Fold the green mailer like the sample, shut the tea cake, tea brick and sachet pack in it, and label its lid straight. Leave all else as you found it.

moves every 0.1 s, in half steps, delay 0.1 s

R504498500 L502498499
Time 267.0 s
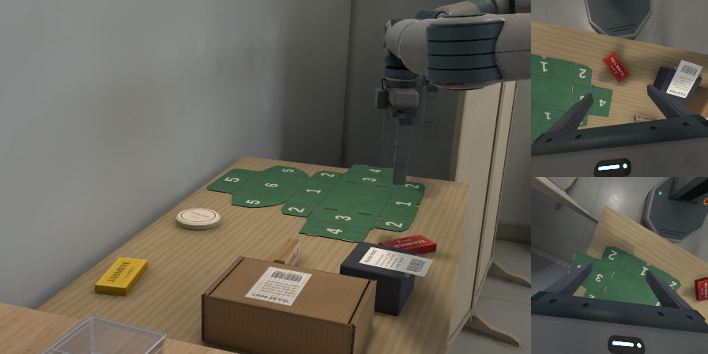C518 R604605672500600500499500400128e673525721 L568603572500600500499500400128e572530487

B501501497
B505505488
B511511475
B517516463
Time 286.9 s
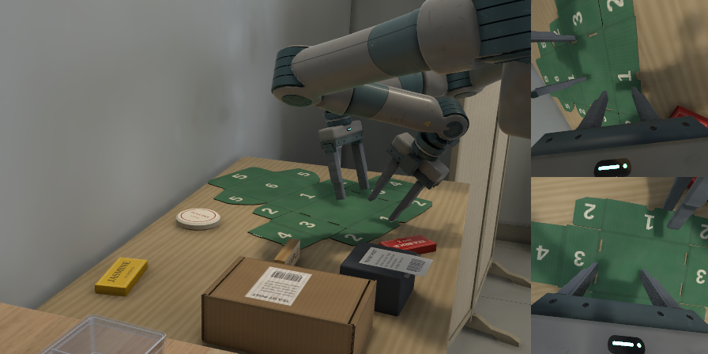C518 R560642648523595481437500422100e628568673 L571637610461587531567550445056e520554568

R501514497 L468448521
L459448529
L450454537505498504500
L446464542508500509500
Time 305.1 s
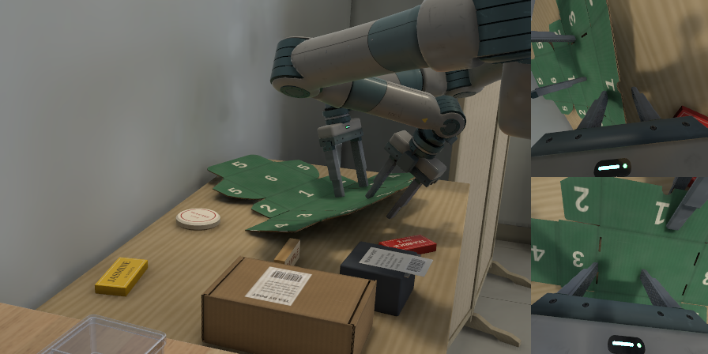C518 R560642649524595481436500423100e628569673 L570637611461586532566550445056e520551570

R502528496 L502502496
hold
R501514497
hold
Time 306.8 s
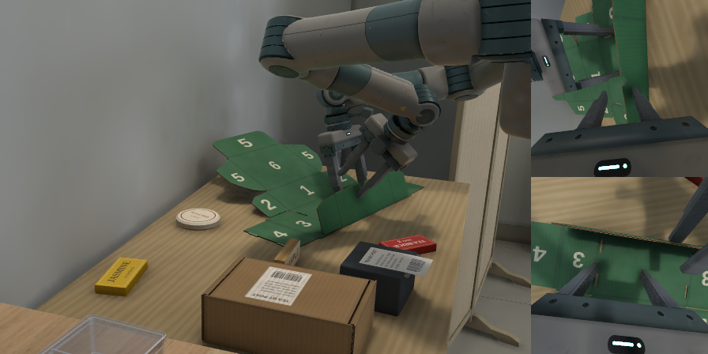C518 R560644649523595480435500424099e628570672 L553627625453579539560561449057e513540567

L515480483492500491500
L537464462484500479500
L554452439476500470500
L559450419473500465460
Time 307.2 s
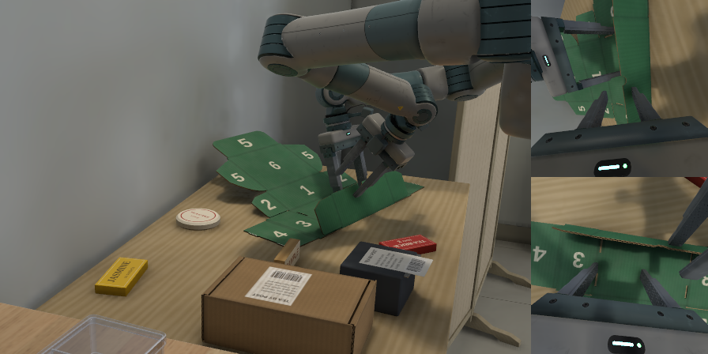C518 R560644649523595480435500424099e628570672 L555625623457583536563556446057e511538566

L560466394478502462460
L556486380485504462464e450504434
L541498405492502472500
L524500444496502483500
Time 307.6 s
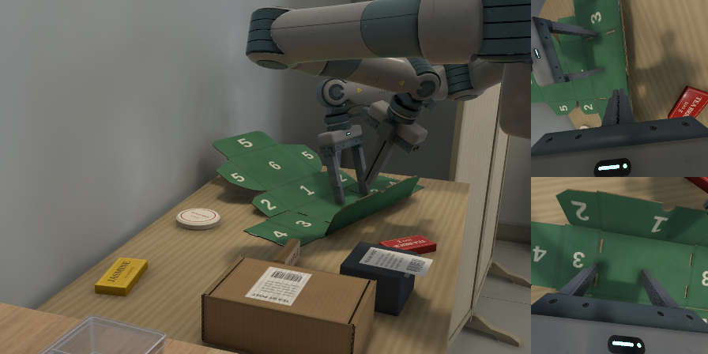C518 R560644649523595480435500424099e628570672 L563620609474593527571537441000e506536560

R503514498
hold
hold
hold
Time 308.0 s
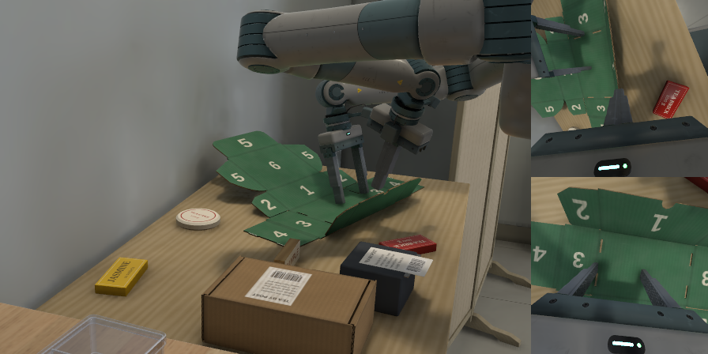C518 R560644649523595480435500424099e628570672 L566620603481595526573531439000e503537555

L485514467503500493500
L470528436507502488500
L455542412509504485500
L449546407511504484500e432534344
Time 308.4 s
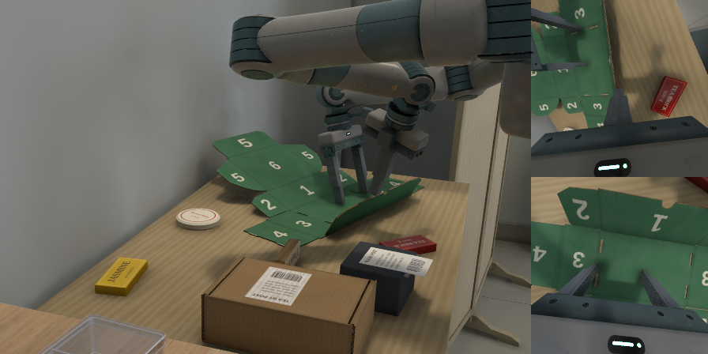C518 R560644649523595480435500424099e628570672 L563623597484595528574530440000e499539550

L444548410512504482500e436522327
L443550415512504482500
L444556424512504482500
L453560442512504482500
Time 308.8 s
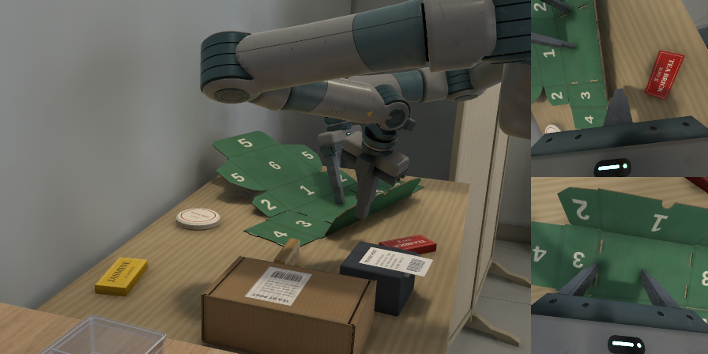C518 R560644649523595480435500424099e628570672 L554631582495594534575527440000e489544522

L484556489508504487500
L512546537e510530515
L501528564500502496500e508506549
L469514563497502495500e499474539
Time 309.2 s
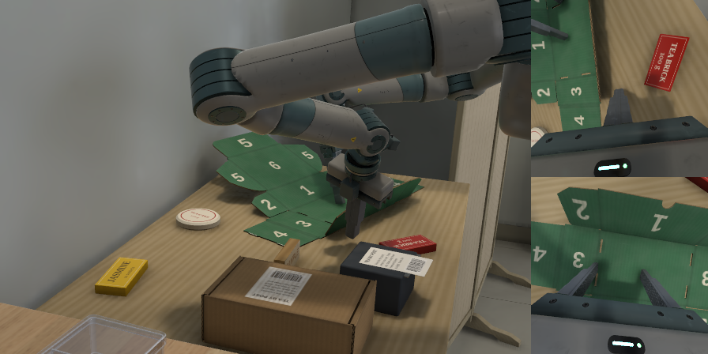C518 R560644649523595480435500424099e629570672 L551641583502592538576524439000e487549509

L440498558496502493500e489444519
L433486555495502492500e489436519
L445474566493500490500e493432538
L462470577493500490500e499438553
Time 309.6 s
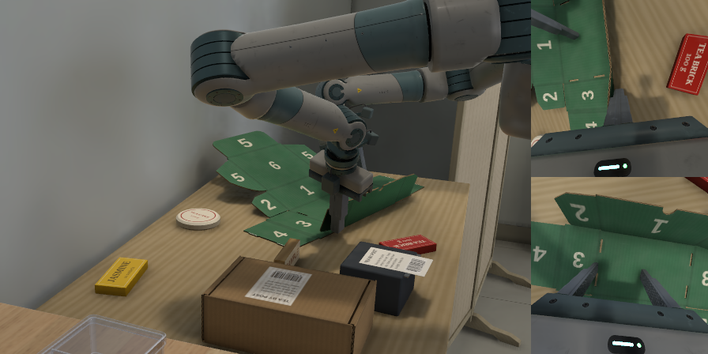C518 R560644649523595480435500424099e628570672 L542640592506593535576518438000e486540513

L487470587492502488500e508446576
L509474587492502488500e516456587
L537484583491502487500
L560496571490504485500
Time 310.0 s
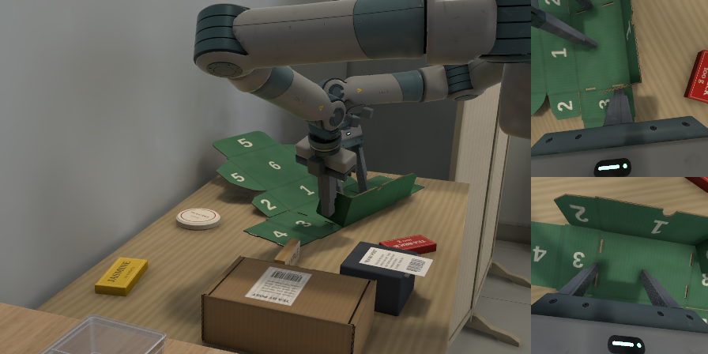C518 R560644649523595480435500424099e628570672 L540636604512594531577511437000e487533522

L579512549489504483500
L580518527488504482500
L541502509489504483500
L492472503491502487500
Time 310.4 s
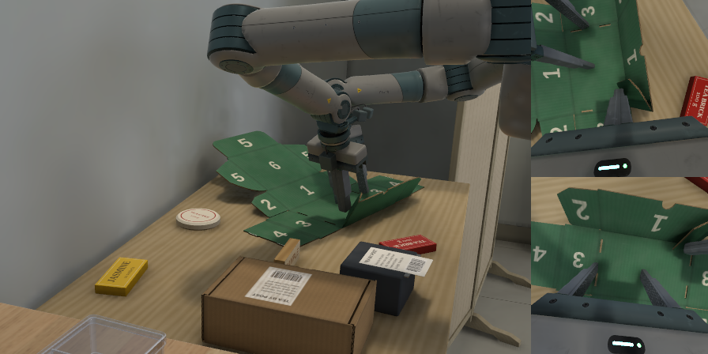C518 R560644649523595480435500424099e628570672 L552638612522594524576499434000e491534536

L452438514493502490500
L434420526
L417422523495502496500
L403434508494500499500
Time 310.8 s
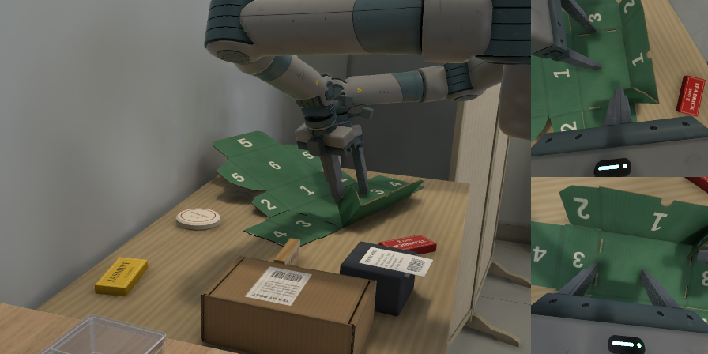C518 R560644649523595480435500424099e628570672 L545629615528594521575493434000e490529535

L390458481494500499500e481472453
L385478462494500499500e479486438
L379498457
L378510462494502499500
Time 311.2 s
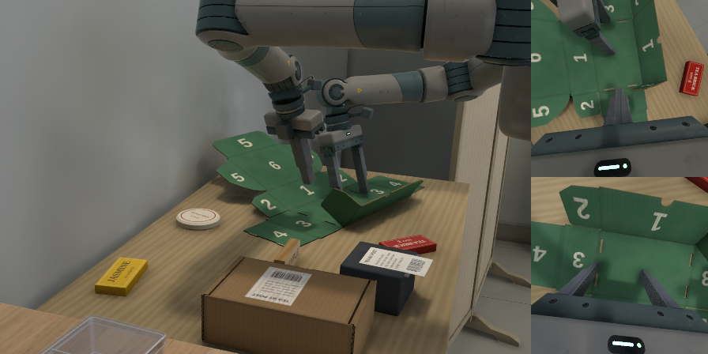C518 R560644649523595480435500424099e629570672 L524622612529594518574490434000e486524524

L377524482
L379536504496500500500
L385548522496500500500
L398562530496500500500
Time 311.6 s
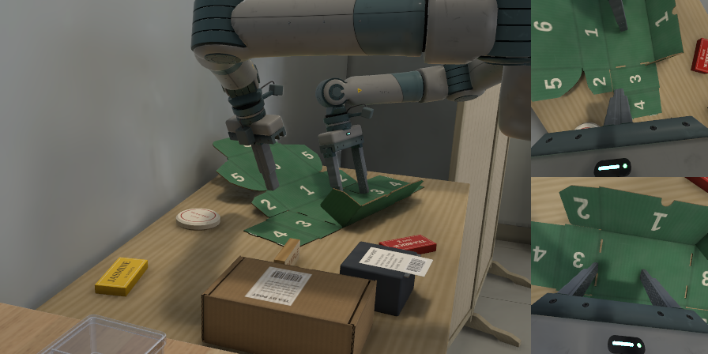C518 R560644649523595480435500424099e629570672 L504627610529594515574487434000e486530522

L431582537
L468596542
L501576542499500503500
L519542537
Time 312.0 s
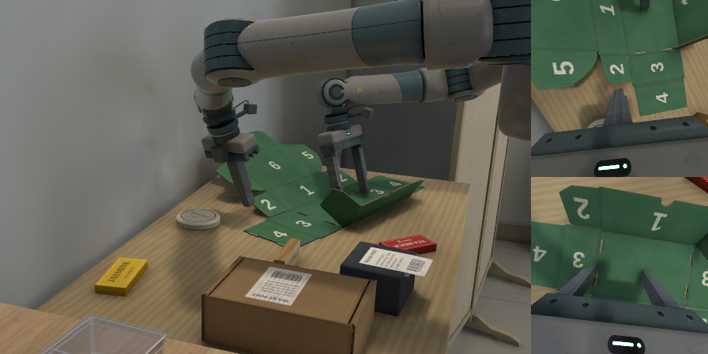C518 R560644649523595480435500424099e629570672 L496641617530594513573486434000e491541532

L524504525e513500532
L525482513
L534460512
L545448514
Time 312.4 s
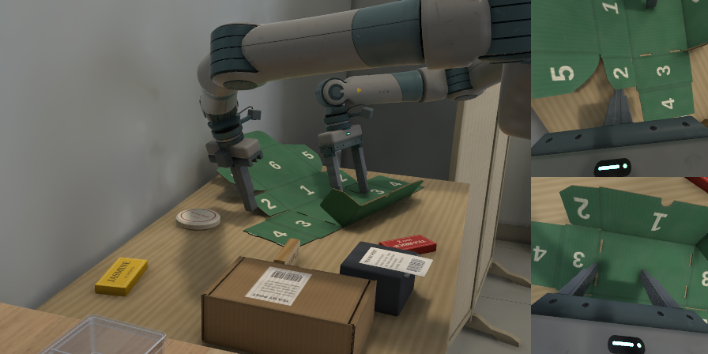C518 R560643649523595480436500424098e629569672 L497640619528595513574487434000e492539534

L565444527504500500500
L583448539508500502500
L600460547510500505500
L608474549510498505500
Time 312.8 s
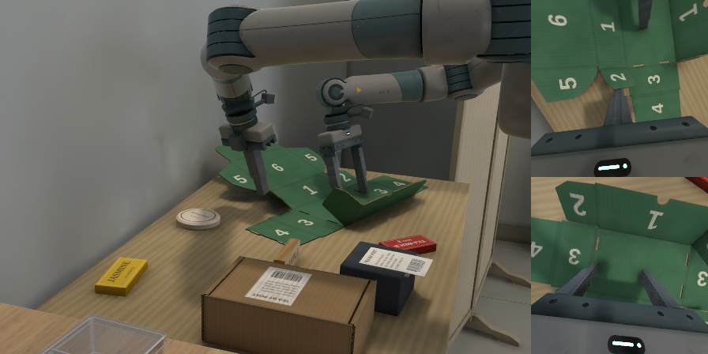C518 R560644649523595481436500423100e628569672 L508631624527595516574490434000e491533535

L595492555512498507500
L584512560514498507500e524498551
L564540566515498509500
L545550562518496512500
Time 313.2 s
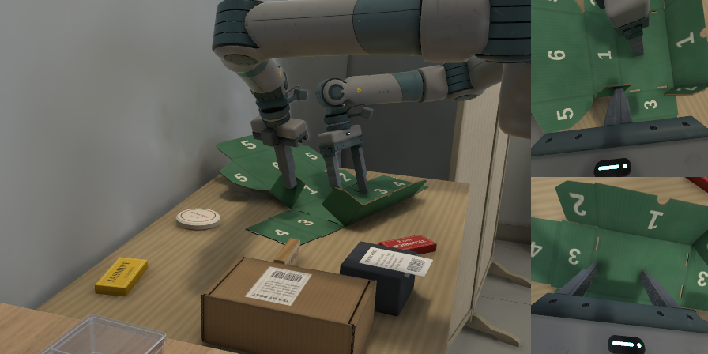C518 R560644649523595481436500423100e628569672 L522632634522595523575499434000e494531543

L521522529516496511500
L509476492513498508500
L508434461507498503500
L520414446501500497500
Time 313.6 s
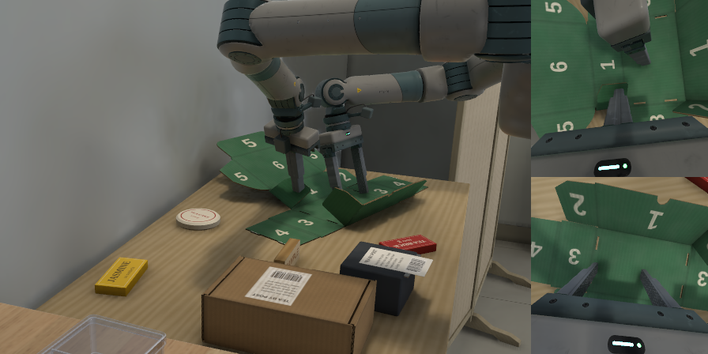C518 R560644649523595480436500423100e628569672 L525633636516594530576507436000e495531544

L542424437496502493500
L566444433495502492540
L585476436493502493540e492476488
L593506445493502493540e503494508
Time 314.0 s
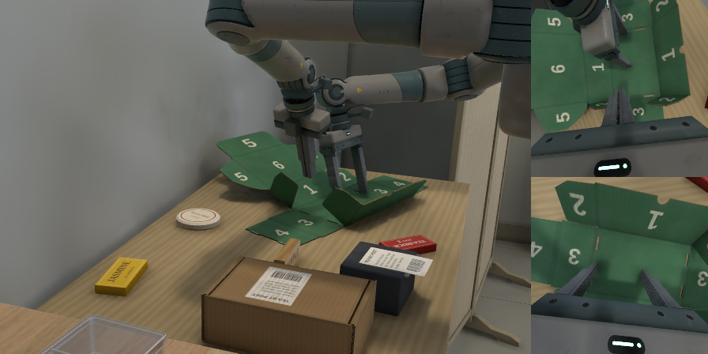C518 R560644649523595481436500423100e628569672 L532622626519594529576504435018e491522537

L582546468494502494537
L565578494
L546600513
L533604522
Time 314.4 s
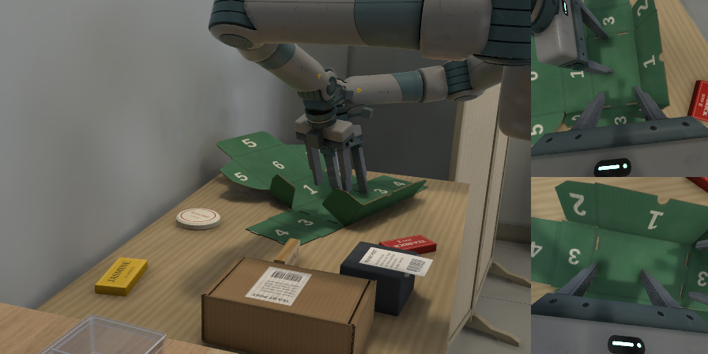C518 R560644649523595481436500423100e628570672 L546632622522594526576500435070e493527541

L521586517
L511560510
L503536505e510522512
L503524501e507514507
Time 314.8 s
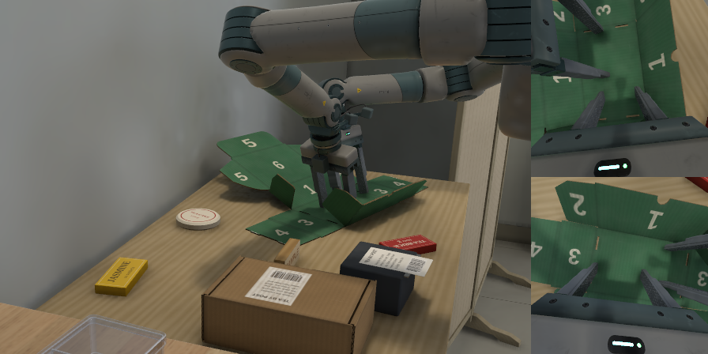C518 R560644649523595481436500423100e628570672 L548644625522594526576500435070e496536545

hold
hold
L500516500
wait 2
R499490503
R497466509
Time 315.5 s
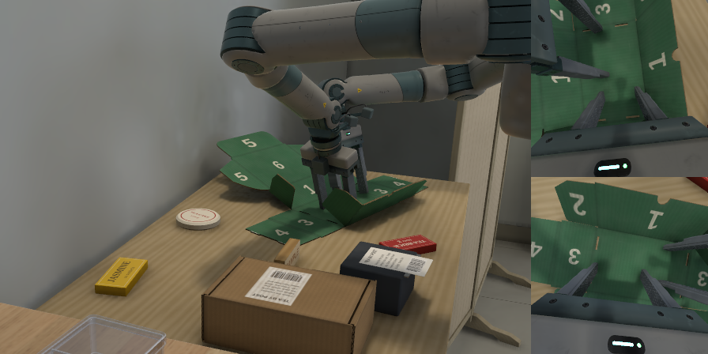C518 R560644649523595481436500423100e628570672 L548644625522594526576500435070e496535546

R504436521
R517414530
R530406535e526438540
R538410540498500501460e535434544
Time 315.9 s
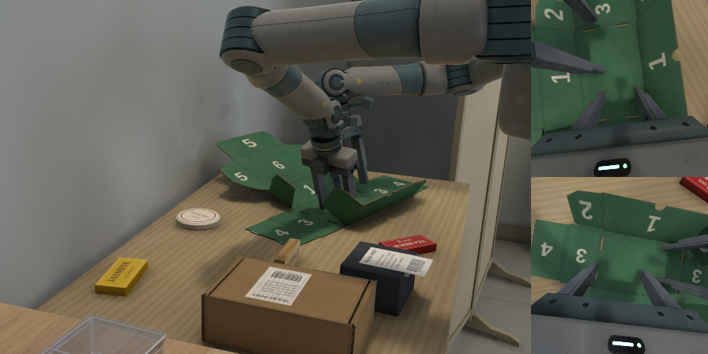C518 R561636652524595481436500423100e629566675 L548644625522594526576500435070e496535546

R553432556501502509460
R569460574502502518460
R584480586504504524460
R591488589506504527460
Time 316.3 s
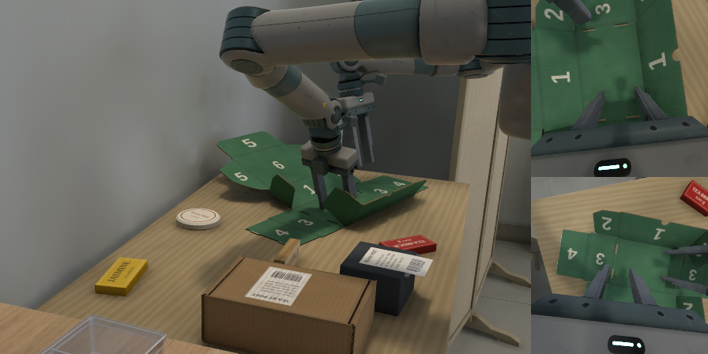C518 R570623662517597482436497424029e646556685 L548644625522594526576500435070e496535546

R595496581505504530481
R598502563507504533500
R599516524507504533500
R597528480507506533500
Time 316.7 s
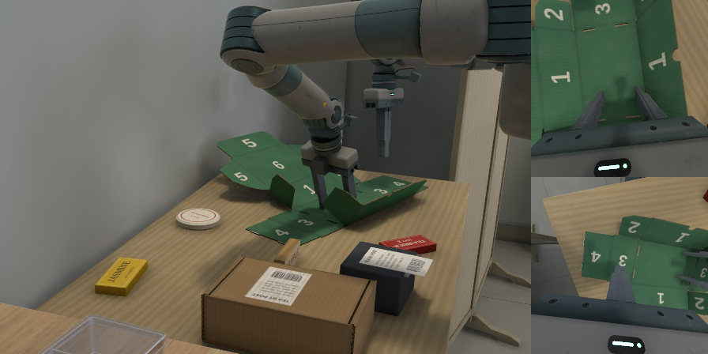C518 R586623675499599485435488425000e675553688 L548644625522594525576500435070e496535546

R594538446506506532500
R590540430505504530500
R588540422505504530500
R585542419504504528500
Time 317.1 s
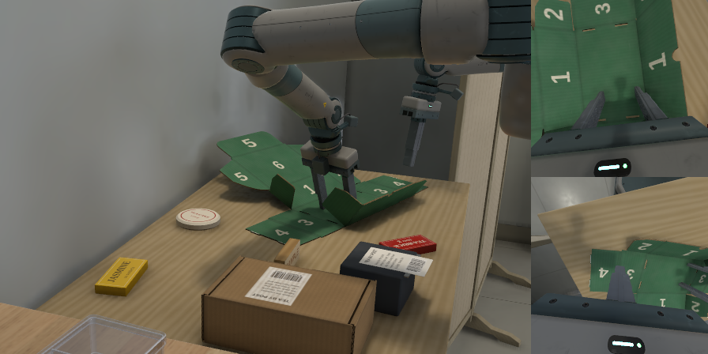C518 R602629667481597489436479426000e701551683 L548644625522594525576500435070e496535546

R578544414505504530500
R561544410506504527500
R514542408503502519500
R466538417
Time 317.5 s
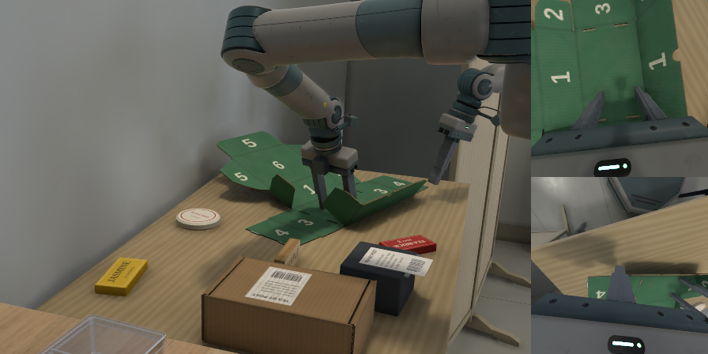C518 R613636655466594493438472427000e715548678 L548644625522594525576500435070e496535546

R437528465498500504500
R434514516496498498500
R439498554494498494500
R441484560493498493500
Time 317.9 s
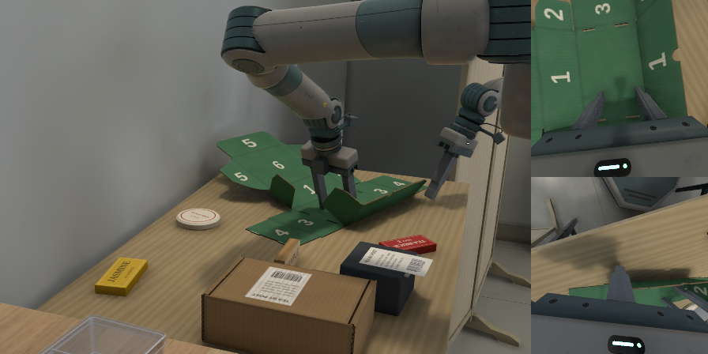C518 R605641649463593492439469427000e708557678 L548644625522594525576500435070e496535546

R432474546490498492500e431500526
R423472528489498490500e415512524
R413470502489498490500e404520521
R411470477489498490500
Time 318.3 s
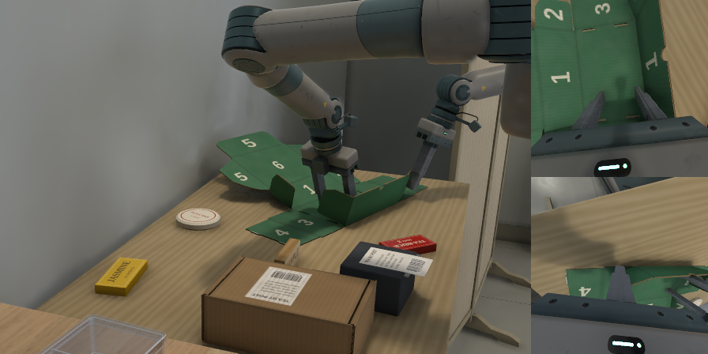C518 R596638656466593487438468428000e700557681 L548644625522594525576500435070e496535546

R421482451489498490500
R435496433488496489500
R458514417484496486500
R477522417483496485500
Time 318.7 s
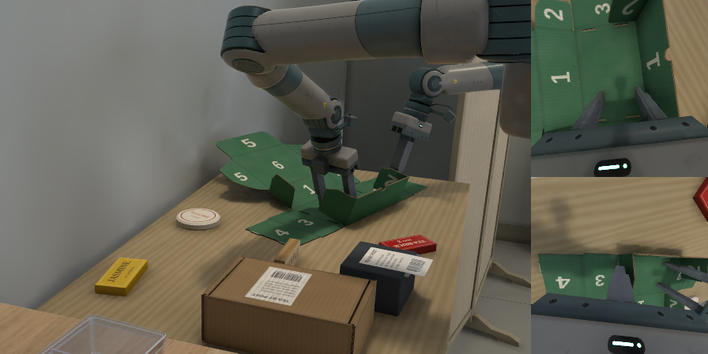C518 R583635650473594481437467429000e683562683 L548644625522594525576500435070e496535546

R492504455484496486500
R495472503488496489500
R481438544492498491500
R465420563
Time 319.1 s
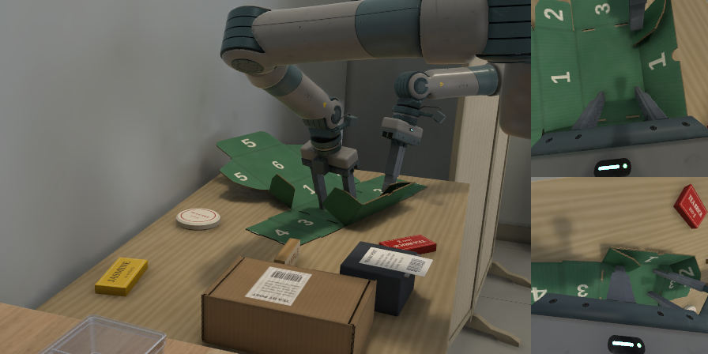C518 R580635643481594471436466431000e674564683 L548644625522594526576500435070e496535546

R465424582497500495500
R480438598498500494500
R503462612
R522482622500498496500
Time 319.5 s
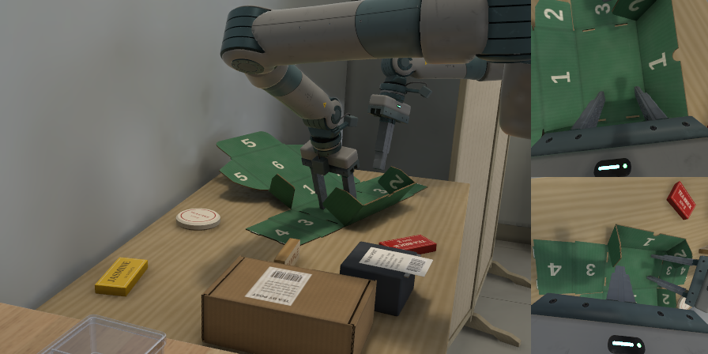C518 R575623657485594470435467431000e670557686 L548644625522594526576500435070e496535546

R525498627501498494500
R517510629
R498522625501500494500
R479536618501500494500
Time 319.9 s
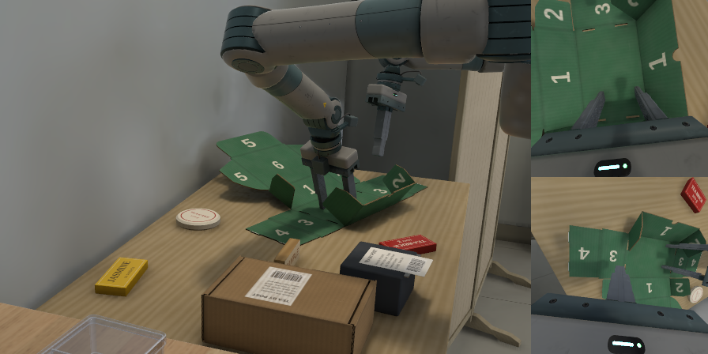C518 R578622675487594469435468431000e671555687 L548644625522594526576500435070e496535546

R464548609501500494500
R456562598501500494500
R453582564
R452596526
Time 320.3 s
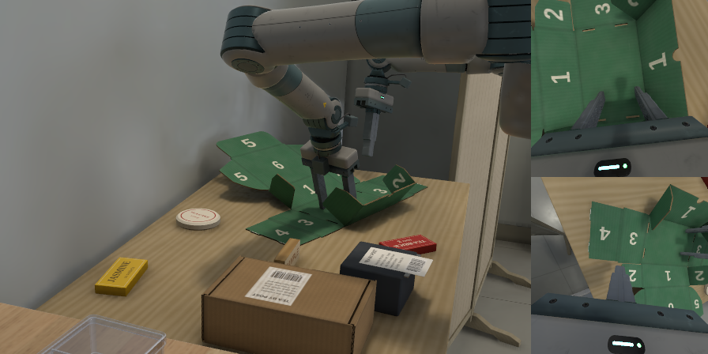C518 R573629694490594468435470431000e659556686 L548644625522594526576500435070e496535546

R458578494
R464544478
R476506475
R489482476
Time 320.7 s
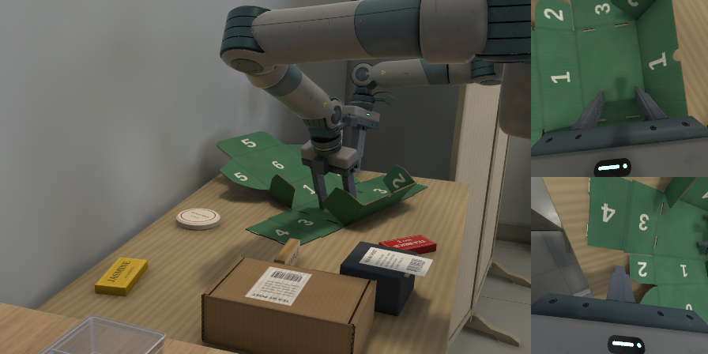C518 R566642696491594468434471431000e648561682 L548644625522594526576500435070e496535546

R497462473
R497450466
R484444446
R470448424501498497500
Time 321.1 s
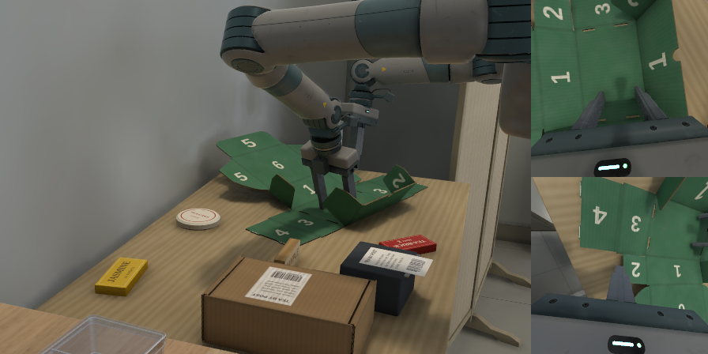C518 R565637693491595470434472431000e650560684 L548644625522594525576500435070e496535546

R462458401500498496500
R459476386497496492500
R458508384496496491500
R449516407499498491500
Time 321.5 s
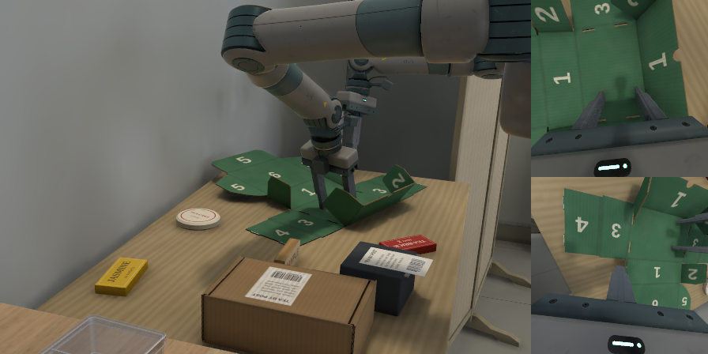C518 R561629680493595471434474430000e649558684 L548644625522594525576500435070e496535546

R444538429499498491500
R446550449501498490500
R475522476
R508478497499498491500
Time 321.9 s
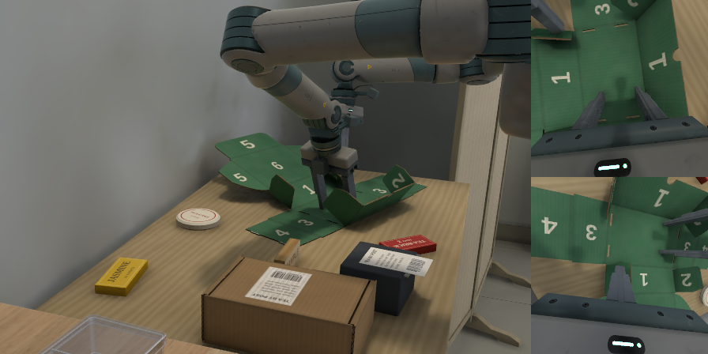C518 R552634667498596471433477429000e637561680 L548644625522594526576500435070e496535546

R526438507495494482500
R527424504489492472540
R525432503485488462540
R532448508483488459532
